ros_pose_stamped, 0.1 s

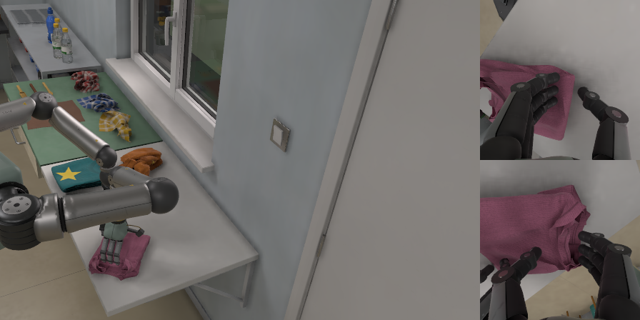R 414 -137 818, -11 -2 -99, -83 -55 10, 59, tips 0 -40 145, 23 37 147, 0 38 147, -23 38 147. L 489 -21 786, -13 -19 -97, 82 53 -21, 31, tips 0 39 145, 23 -10 147, 0 -10 146, -23 -10 147. Base. Camera -295 -1128 2049, 67 49 -55, 65 -75 12
right_pose: {position: {x: 0.4136, y: -0.1371, z: 0.8184}, orientation: {x: 0.878, y: -0.475, z: -0.042, w: 0.034}}
right_gripper: {position: 0.0594}
right_thumb: {thumb_x: 0.0000, thumb_y: -0.0396, thumb_z: 0.1451}
right_index: {index_x: 0.0230, index_y: 0.0372, index_z: 0.1470}
right_middle: {middle_x: 0.0000, middle_y: 0.0375, middle_z: 0.1468}
right_ring: {ring_x: -0.0230, ring_y: 0.0380, ring_z: 0.1465}
left_pose: {position: {x: 0.4887, y: -0.0206, z: 0.7863}, orientation: {x: -0.469, y: -0.876, z: 0.114, w: 0.013}}
left_gripper: {position: 0.0308}
left_thumb: {thumb_x: 0.0000, thumb_y: 0.0387, thumb_z: 0.1449}
left_index: {index_x: 0.0230, index_y: -0.0097, index_z: 0.1467}
left_middle: {middle_x: 0.0000, middle_y: -0.0098, middle_z: 0.1464}
left_ring: {ring_x: -0.0230, ring_y: -0.0100, ring_z: 0.1467}
base: {forward: 0.0000, left: 0.0000, turn_left: 0.000}

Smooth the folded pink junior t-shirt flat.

right_pose: {position: {x: 0.4136, y: -0.1372, z: 0.8116}, orientation: {x: 0.878, y: -0.475, z: -0.038, w: 0.039}}
right_gripper: {position: 0.0597}
right_thumb: {thumb_x: 0.0000, thumb_y: -0.0395, thumb_z: 0.1450}
right_index: {index_x: 0.0230, index_y: 0.0373, index_z: 0.1470}
right_ring: {ring_x: -0.0230, ring_y: 0.0384, ring_z: 0.1460}
left_pose: {position: {x: 0.4882, y: -0.0215, z: 0.7845}, orientation: {x: -0.469, y: -0.876, z: 0.116, w: 0.014}}
left_gripper: {position: 0.0313}
left_thumb: {thumb_x: 0.0000, thumb_y: 0.0393, thumb_z: 0.1450}
left_index: {index_x: 0.0230, index_y: -0.0099, index_z: 0.1470}
left_middle: {middle_x: 0.0000, middle_y: -0.0097, middle_z: 0.1464}
left_ring: {ring_x: -0.0230, ring_y: -0.0101, ring_z: 0.1465}
base: {forward: 0.0001, left: 0.0000, turn_left: 0.000}
